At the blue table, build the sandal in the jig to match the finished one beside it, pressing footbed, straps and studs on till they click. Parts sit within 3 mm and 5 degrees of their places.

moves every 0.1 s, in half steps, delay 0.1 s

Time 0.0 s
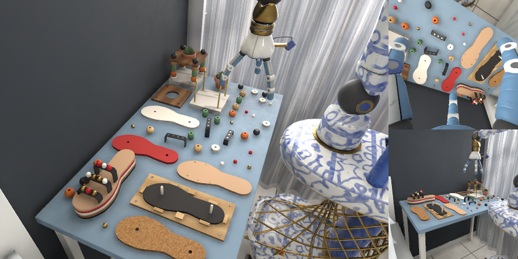C540 R547603428501600500456500410142t500418647i571541647m429541647e627526428

hold
R500494500
R500482500e500482500
R500466500e500464500
R500452500e500454500
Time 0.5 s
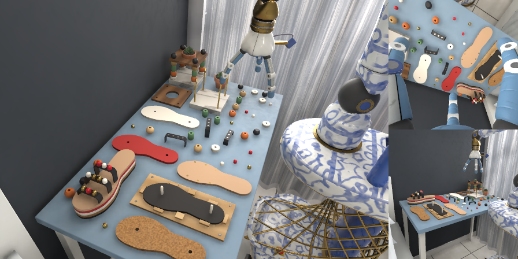C540 R547600427501600500456500410142t500418647i571541647m429541647e627525428

R500448500e500456500
R500450500e500456500
R500452500e500456500
R500454500e500456500
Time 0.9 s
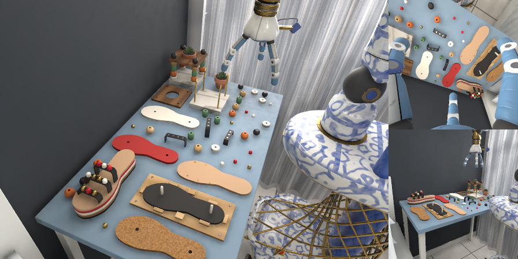C540 R547590427501600500456500410142t500418647i571541647m429541647e627516428

R500458500e500456500
R501466502e498456501
R501482502e498468501
R500494500
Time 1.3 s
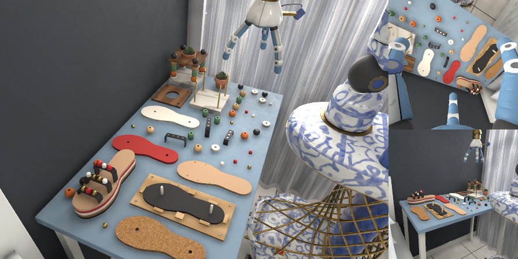C540 R547582428501600500456500410142t500418647i571541647m429541647e627507428

hold
hold
hold
R495510491500504500500t500501500i499500500m501500500
R487526481500508500500t500507500i494497500m506497500
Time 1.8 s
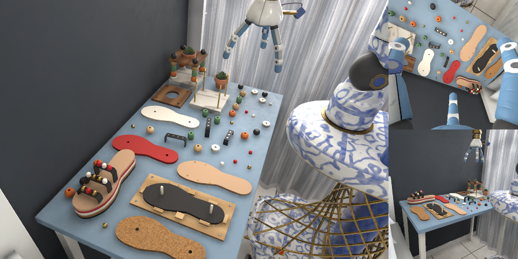C540 R547582428501600500456500410142t500418647i571541647m429541647e627505428

R473546465500514500500t500512500i490494500m510494500
R464564451500518500500t500511500i491494500m509494500
R456578439500522500500t500509499i493495499m507495499
R455584435499524503500t500507502i487492502m513492502
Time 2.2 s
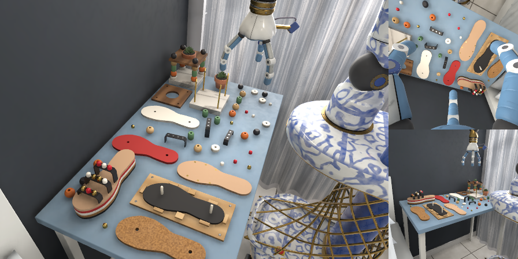C540 R543589422501600500450500413129t500428647i563536647m437536647e620506427

R454584433499526503500t500494500i500500499m500500499
R454584433499526503500t500498500i501501500m499501500
R452586432499524503500t500500499i503502499m497502499
R452586434499524503500t500510501i488494501m512494501
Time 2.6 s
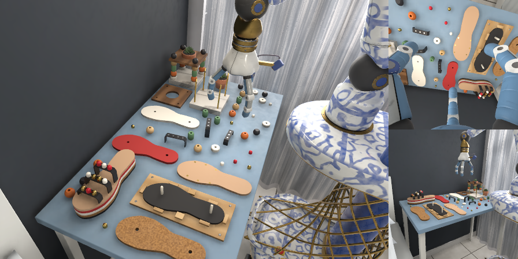C540 R533608407501600500434501425117t500430647i556532647m444532647e604510424

R452586434499526503500t500527500i466481497m534481497
R454586433499526503500t500500499i503502499m497502499
R454586433499526503500
R453584436499524503500
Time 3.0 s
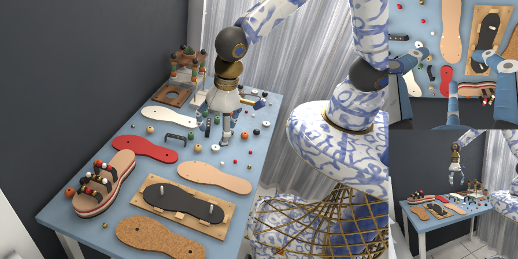C540 R523626394501600500421501438076t500448648i537522647m463522647e587519417

R452586434501524502500
R452586434499524503500
R455582437499524503500i501500500m499500500
R460574444499522503500
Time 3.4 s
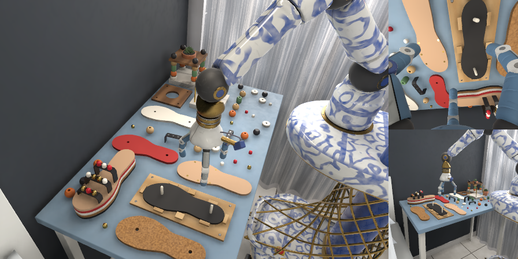C540 R514644380501600500412501453115t500434646i557533646m443533646e573533407

R469556458499518503500
R480536471499512503500
R489516487
hold
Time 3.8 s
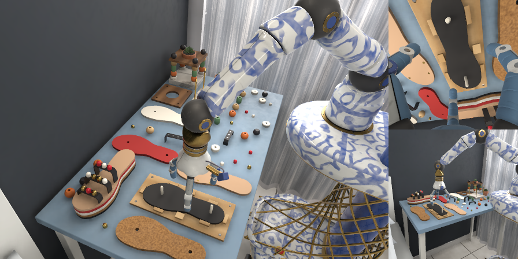C540 R508656371501600500407501464116t500434646i557533646m443533646e566545400

hold
hold
hold
B501501500
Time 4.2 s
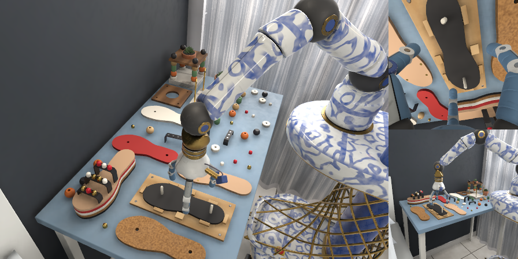C540 R507657370500600500406500465116t500434646i557533646m443533646e566546399

B504507500
B512519500
B520533500
B527543500
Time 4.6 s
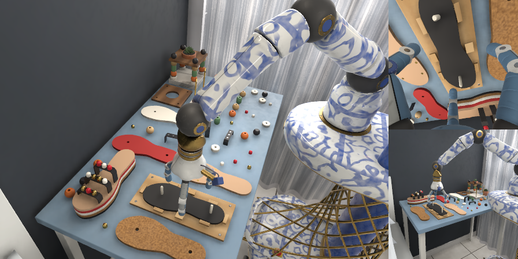C540 R502657367499600500406499465116t500434646i557533646m443533646e563545397

B530549500
B530549500
B528545500
B523537500
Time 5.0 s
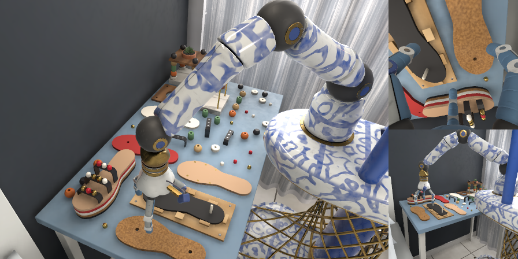C540 R482657354500600500406500465116t500434646i557533646m443533646e544545385

B516525500
B507511500
hold
hold
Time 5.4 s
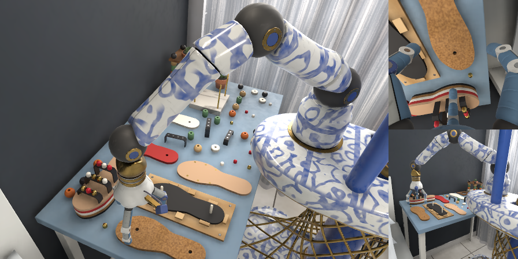C540 R474657349500600500406500465116t500434646i557533646m443533646e532546378

hold
hold
hold
R500512500
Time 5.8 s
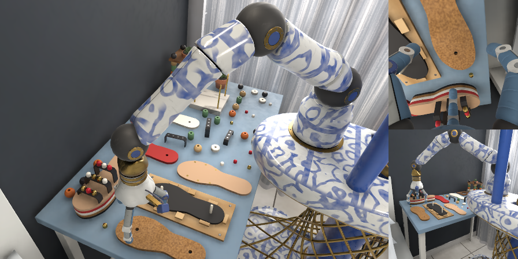C540 R474657349500600500406500465116t500434646i557533646m443533646e533545378

R500524500
R500532500
R501528502
R500518500
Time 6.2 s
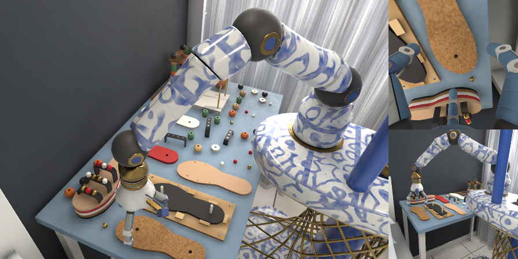C540 R474662349500600500406500465116t500434646i557533646m443533646e531548378

hold
R500500500
hold
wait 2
R504510501
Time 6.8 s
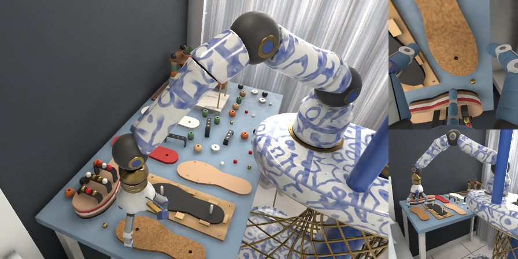C540 R474663349500600500406500465116t500434646i557533646m443533646e531549377

R506520500
R508532499
R508538499
R506538500
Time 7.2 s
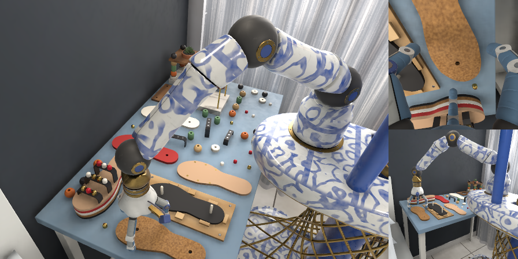C540 R475668349500600500406500465116t500434646i557533646m443533646e530551377

R502528499
R500516500
hold
hold
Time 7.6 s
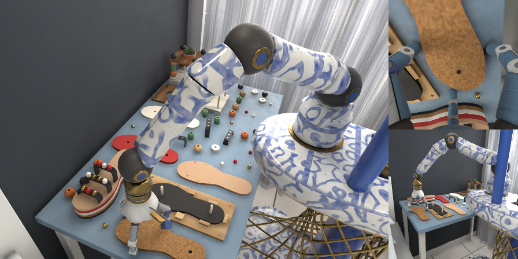C540 R476673349500600500406500465116t500434646i557533646m443533646e529554376

Rt500504500i497499500m503499500
Rt500509500i492496500m508496500
Rt500513500i489494500m511494500
Ri489494500m511494500
Rt500502501i498499501m501499501
Rt500503501i488493501m511494501
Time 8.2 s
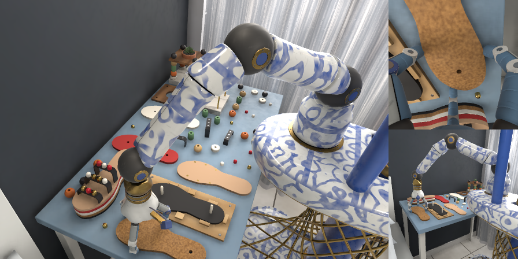C540 R476673349500600500406500465103t500441646i552530646m449530646e529554376

Rt500512501i477487499m522488499
Rt500520499i468482495m531483495
hold
Rm529487496
Rt500520499
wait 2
R501488502
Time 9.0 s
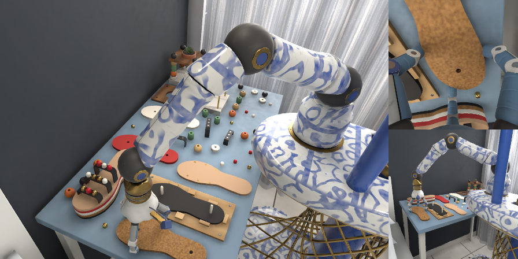C540 R476673349500600500406500465099t500442647i551528646m451526647e529554376

R503470503
R512448521
R523438543
R535442571
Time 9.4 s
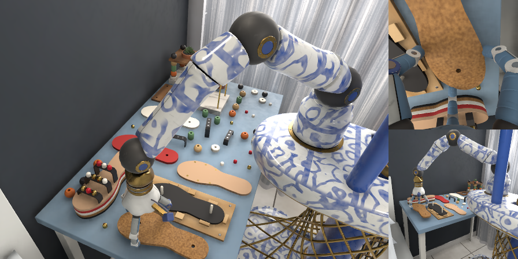C540 R477666352500600500406500465099t500442647i551528646m451526647e531549377

R545456588m529489496
R547472596
R545486590501502497500
R534494569
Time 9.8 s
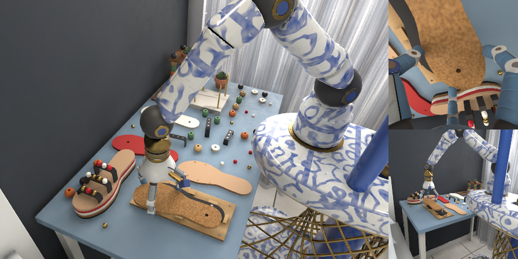C540 R485658367499600499406499465099t500442647i551529646m451527647e537535388

R522498545i470483496m529489496
R512500521
R504500507
hold
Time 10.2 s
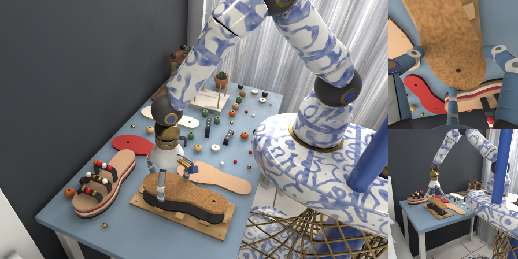C540 R490657378500600500406500466099t500442647i552528647m451527647e539531393

hold
R496508501
R494516500502500499500
R494522500
R496522499
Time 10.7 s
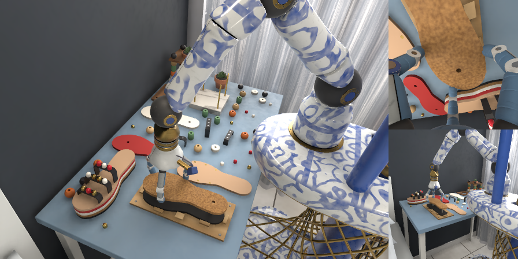C540 R490659378500600500406501466099t500442647i552528647m452527647e538533393

R500528500
R501534502
R500534500m529490496
R500528500
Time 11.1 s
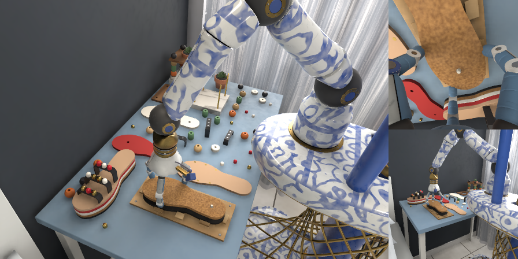C540 R489665378501600501406501466099t500442647i552528647m452527647e535536392

R502516499
hold
hold
hold
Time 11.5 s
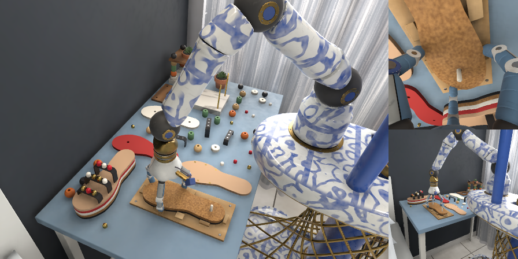C540 R489669378501600501406501466099t500443647i552528647m452528647e533539391

Rt500509500i484491500m515494500
Rt500499500i500500501m500500501
Ri501500500m499500500
Rt500499500i501501500m499501500
Rt500498500i501501500m499501500
Rt500498500i501501500m498501500
Rt500493500i505504500m493504500
Rt500495500i504504500
Ri502502500
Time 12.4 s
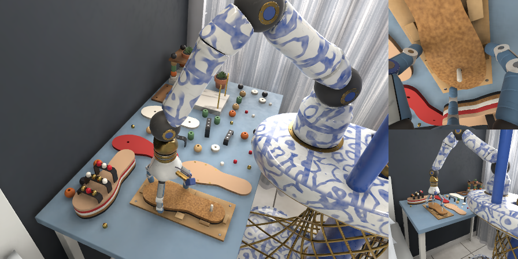C540 R489669378500600501406501466109t500437647i556531647m448530647e533539391

Ri499500499
Ri498500500
Ri499500500
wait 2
R500484500
R499468503
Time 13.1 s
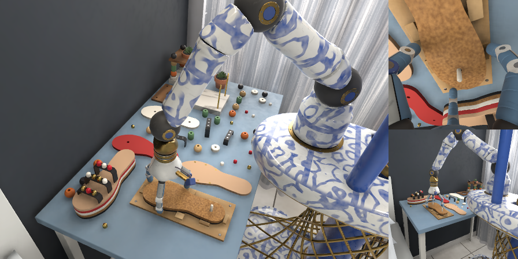C540 R489669378500600501406501466115t500434647i557533647m443533647e533539391

R498454518
R496452539
R491462573
R485476600
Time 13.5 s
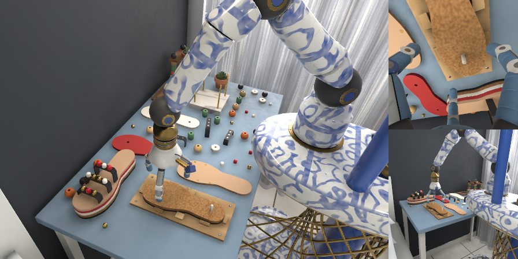C540 R489660383500600501406500466115t500434647i557533647m443533647e537533394

R482490616
R483498618
R483506618
R483508618
